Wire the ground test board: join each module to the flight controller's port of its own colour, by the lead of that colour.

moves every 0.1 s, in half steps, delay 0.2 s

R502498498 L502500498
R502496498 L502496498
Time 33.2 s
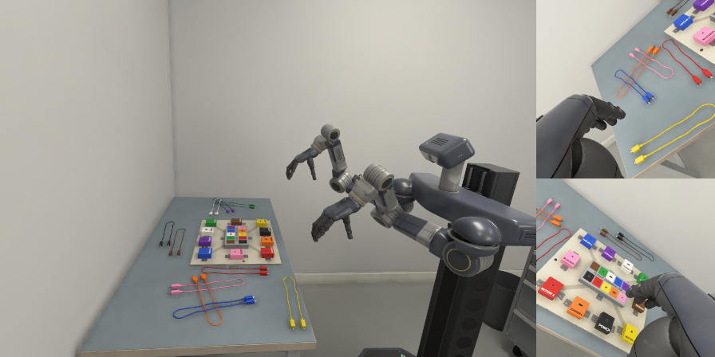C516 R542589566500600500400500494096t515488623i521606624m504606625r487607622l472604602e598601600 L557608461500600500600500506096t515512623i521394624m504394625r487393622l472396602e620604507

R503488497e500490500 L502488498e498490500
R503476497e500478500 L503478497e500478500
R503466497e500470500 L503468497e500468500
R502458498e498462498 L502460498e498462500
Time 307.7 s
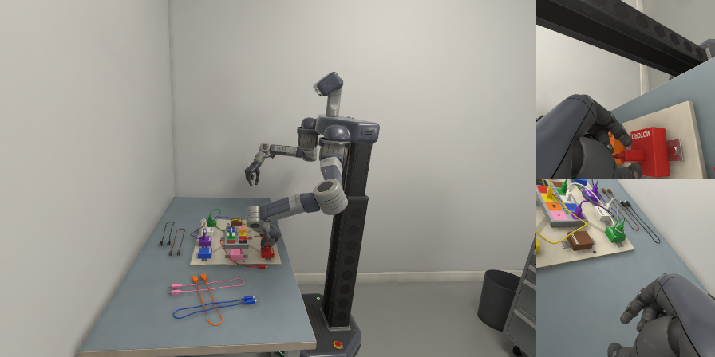C516 R483633678509599490426500433013t515527624i515567625m506544574r490540566l479539560e572588713 L507659531478591536418504442011t515471624i516435626m506457571r490459563l478460558e555579472

L497456477493488496500e508468492
L490468479486476489500m500500501r500501501e504468493
L485484476481464484500e493472496
L478498471476454478500l501501501e484474498
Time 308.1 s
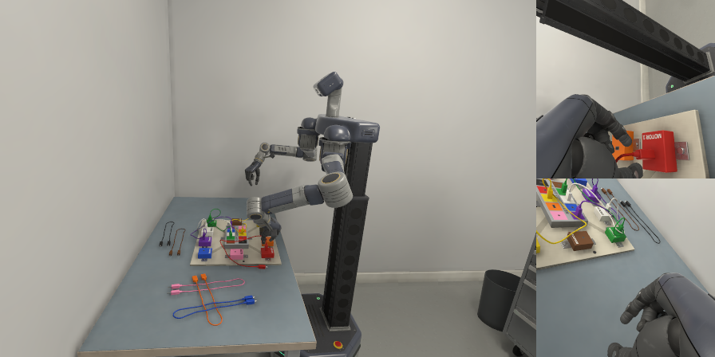C516 R483633678509599490426500433013t515527624i515567625m506544574r490540566l479539560e572588713 L506649526479593531422503437011t515472624i516435626m506457574r490459565l478460559e558572470

L477508466477450472500e479482502
L477512466480450471500e472486504
L475516464482450469500e466488507
L473518463485450468500
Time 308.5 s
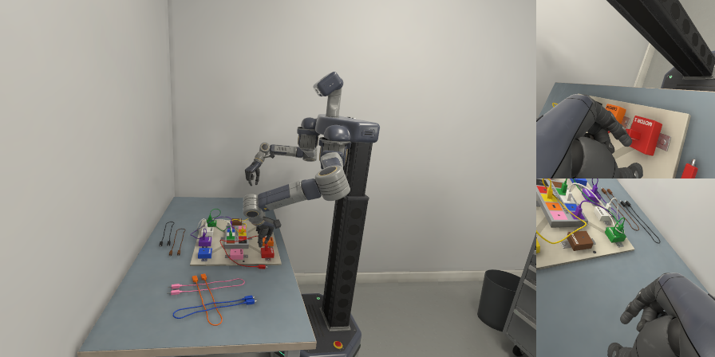C516 R483633678509599490426500433013t515527624i515567625m506544574r490540566l479539560e572588713 L502649518490599509449503414011t515472624i516435626m506457574r490460566l479461560e555566469

L474520461487450466500
L475522464491452467500
L480522469496460472500
L485518474498470479500
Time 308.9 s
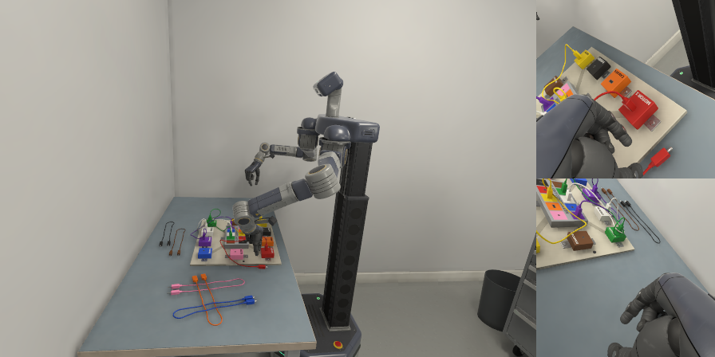C516 R483633678509599490426500433013t515527624i515567625m506544574r490540566l479539560e572588713 L496654510514599499486501401011t515472624i516435626m506457574r490460566l479461560e547566471

L493510486499484487500e484506509
Le489498504
hold
hold
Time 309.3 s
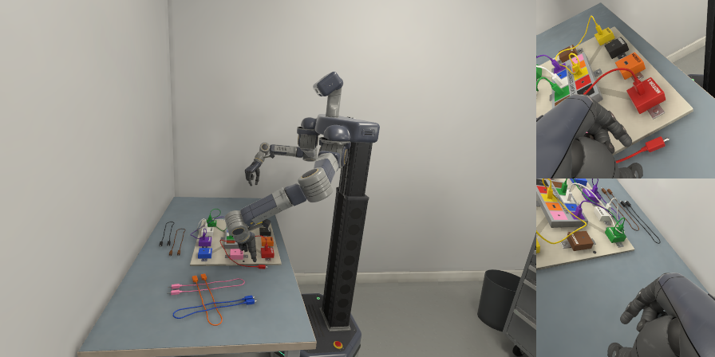C516 R483633678509599490426500433013t515527624i515567625m506544574r490540566l479539560e573588713 L494657505528596501505500400011t515472624i516435626m506457574r490460566l479461560e542570474

L511510507
L520522513500502502500
L524530513500504500500
L523536515500504500500
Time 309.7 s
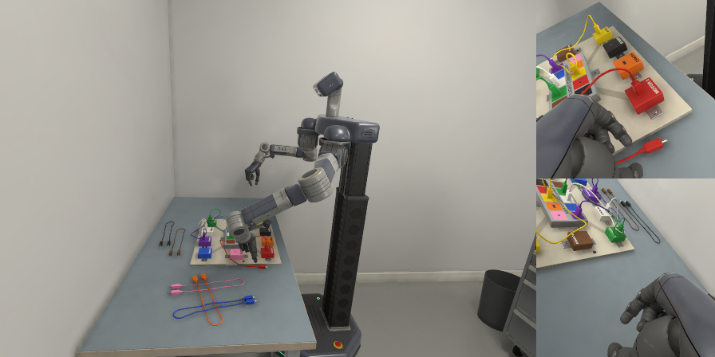C516 R483633678509599490426500433013t515527624i515567625m506544574r490540566l479539560e573588713 L495658506528596501504500400011t515472624i516435626m506457574r490460566l479461560e543570474

L518540512e497520505
L513538507500502500500
L507530504500504500500
L505522503
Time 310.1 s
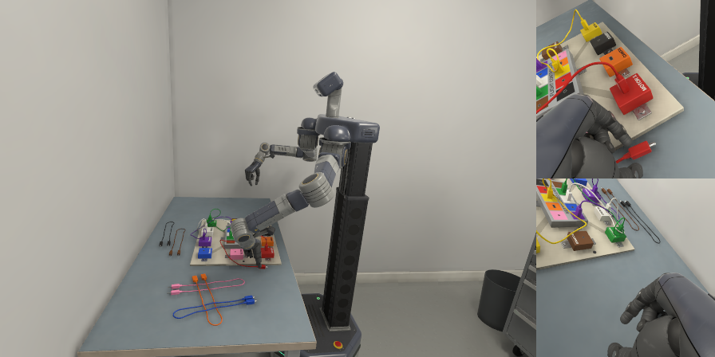C516 R483633678509599490426500433013t515527624i515567625m506544574r490540566l479539560e572588713 L500667509528596500502500400011t515472624i516435626m506457574r490460566l479461560e544574474

L502512498
Li499500500
hold
hold
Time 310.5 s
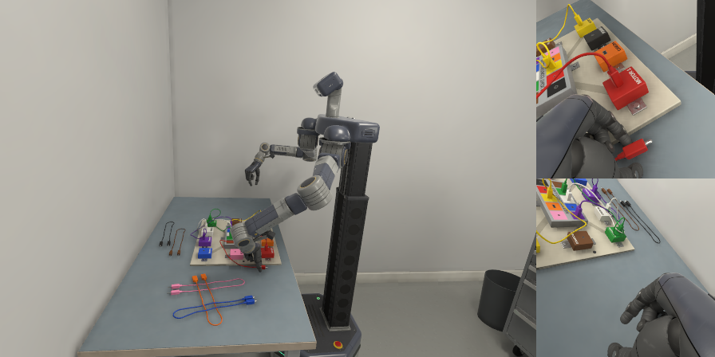C516 R483633678509599490426500433013t515527624i515567625m506544574r490540566l479539560e572588713 L500671509528596500500500400011t515471624i516435625m506457574r490460566l479461560e543577475

hold
Lt500496500i501505500
hold
Lt500495500i501506500
Lt499495500i500506500
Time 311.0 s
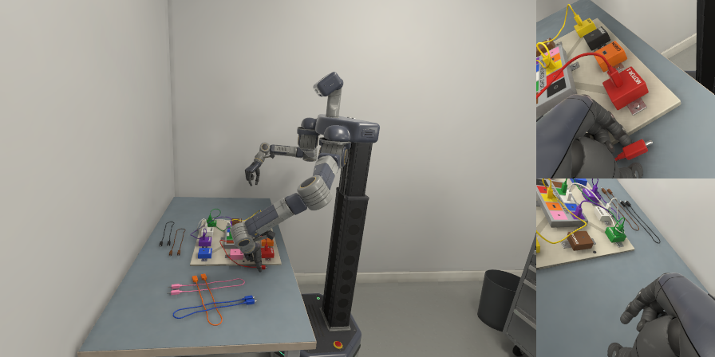C516 R483633678509599490426500433013t515527624i515567625m506544574r490540566l479539560e572589713 L500671509528596500500500400011t515471624i515435626m506457574r490460566l479461560e543577475

Li500505500
Lt499494500i500506500
Lt499497499i500503499
Lt500492497i501507497m500500499r500499499l500499499
